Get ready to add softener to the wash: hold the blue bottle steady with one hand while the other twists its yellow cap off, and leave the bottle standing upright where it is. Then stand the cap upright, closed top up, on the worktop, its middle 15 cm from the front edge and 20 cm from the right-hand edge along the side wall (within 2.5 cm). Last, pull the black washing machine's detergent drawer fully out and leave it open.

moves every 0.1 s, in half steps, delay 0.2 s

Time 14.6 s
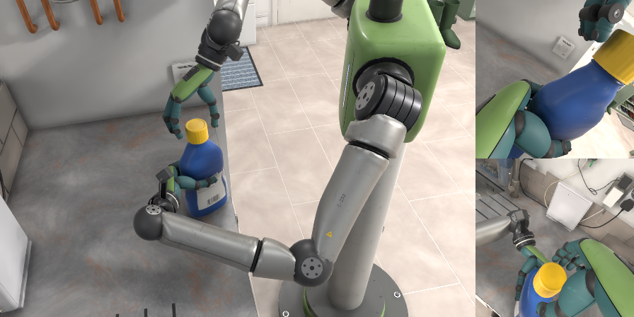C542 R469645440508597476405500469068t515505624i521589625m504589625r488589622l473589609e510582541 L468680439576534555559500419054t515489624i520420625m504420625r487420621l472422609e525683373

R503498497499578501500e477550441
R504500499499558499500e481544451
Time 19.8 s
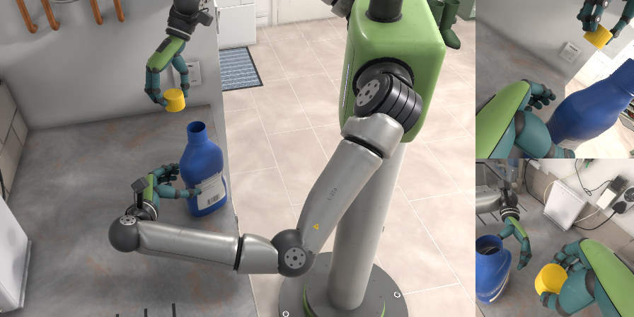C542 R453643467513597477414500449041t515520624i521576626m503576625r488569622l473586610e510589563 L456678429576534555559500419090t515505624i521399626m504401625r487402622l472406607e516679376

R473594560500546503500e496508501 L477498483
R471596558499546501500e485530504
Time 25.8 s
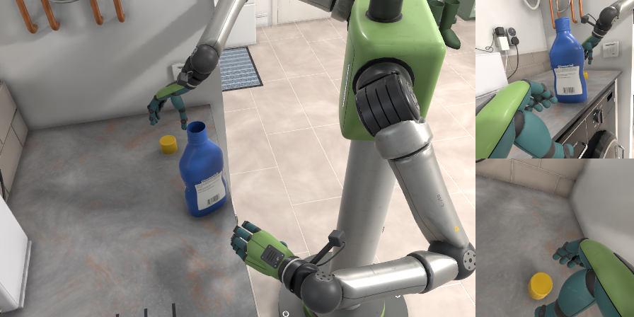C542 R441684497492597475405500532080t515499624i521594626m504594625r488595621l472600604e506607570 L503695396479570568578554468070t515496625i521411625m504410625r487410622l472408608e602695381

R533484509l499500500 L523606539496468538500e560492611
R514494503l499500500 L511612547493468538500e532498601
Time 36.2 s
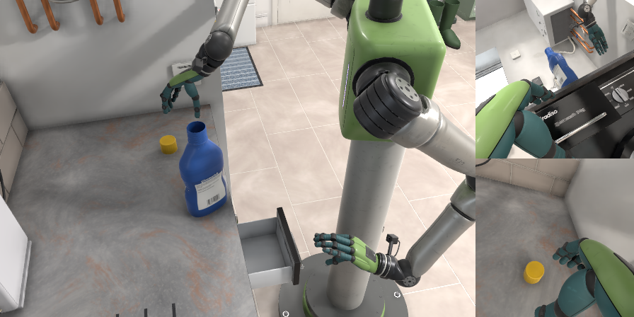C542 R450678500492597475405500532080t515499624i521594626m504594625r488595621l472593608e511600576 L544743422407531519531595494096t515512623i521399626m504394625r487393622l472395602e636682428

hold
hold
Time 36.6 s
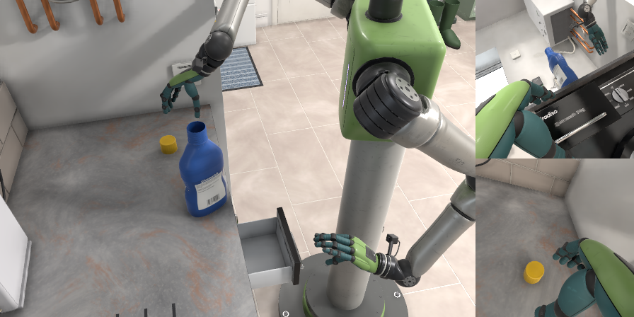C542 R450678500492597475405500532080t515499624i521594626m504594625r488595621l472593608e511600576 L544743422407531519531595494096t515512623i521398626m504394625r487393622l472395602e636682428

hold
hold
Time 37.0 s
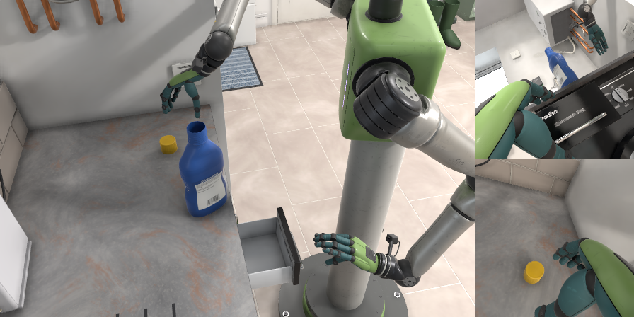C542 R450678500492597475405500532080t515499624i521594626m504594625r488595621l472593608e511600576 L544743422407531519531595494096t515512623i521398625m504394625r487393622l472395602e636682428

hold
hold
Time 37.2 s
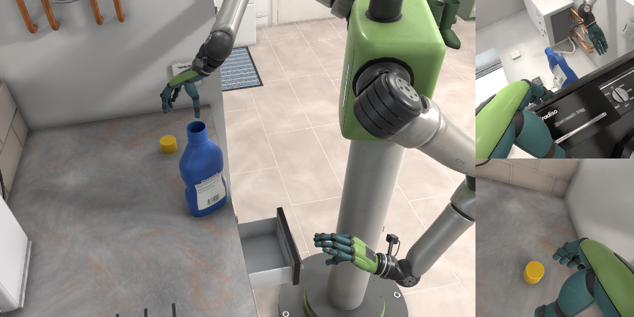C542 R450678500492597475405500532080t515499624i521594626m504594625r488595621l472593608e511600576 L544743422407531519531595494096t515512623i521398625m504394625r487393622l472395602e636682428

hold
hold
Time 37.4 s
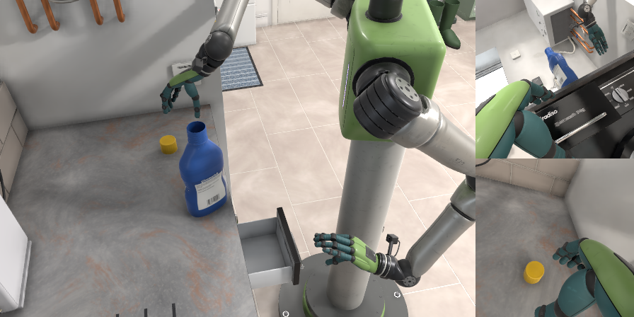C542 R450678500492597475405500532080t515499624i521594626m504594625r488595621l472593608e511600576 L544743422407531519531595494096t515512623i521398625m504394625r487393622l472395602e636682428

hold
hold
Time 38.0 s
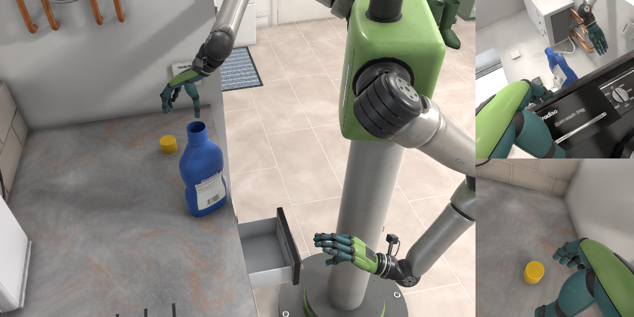C542 R450678500492597475405500532080t515499624i521594626m504594625r488595621l472593608e511600576 L544743422407531519531595494096t515512623i521398625m504394625r487393622l472395602e636682428

hold
hold
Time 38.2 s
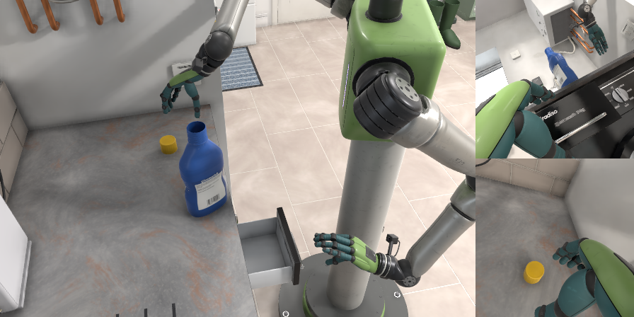C542 R450678500492597475405500532080t515499624i521594626m504594625r488595621l472593608e511600576 L544743422407531519531595494096t515512623i521398625m504394625r487393622l472395602e636682428

done
